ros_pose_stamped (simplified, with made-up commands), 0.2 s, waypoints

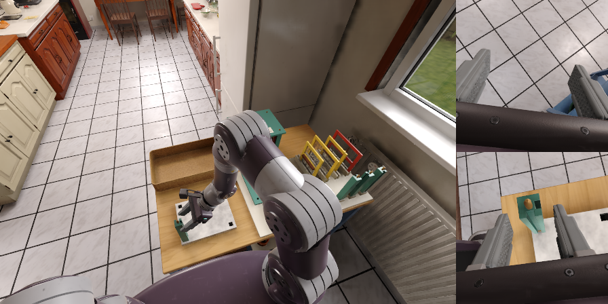R 333 44 974, 0 68 -74, 100 0 0, 50. L 132 438 1031, 47 49 -73, 72 -69 0, 94. Base. Camera 15 -21 1676, 63 -19 -75, -29 -96 0
right_pose: {position: {x: 0.3332, y: 0.0443, z: 0.9745}, orientation: {x: -0.659, y: -0.659, z: -0.259, w: 0.256}}
right_gripper: {position: 0.0500}
left_pose: {position: {x: 0.1324, y: 0.4379, z: 1.0308}, orientation: {x: -0.856, y: -0.365, z: -0.336, w: 0.143}}
left_gripper: {position: 0.0940}
base: {forward: 0.0000, left: 0.0000, turn_left: 0.000}

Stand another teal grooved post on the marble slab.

right_pose: {position: {x: 0.3324, y: 0.0379, z: 1.0000}, orientation: {x: -0.658, y: -0.659, z: -0.257, w: 0.258}}
left_pose: {position: {x: 0.1322, y: 0.4377, z: 1.0308}, orientation: {x: -0.856, y: -0.365, z: -0.337, w: 0.144}}
base: {forward: -0.0001, left: -0.0002, turn_left: 0.000}
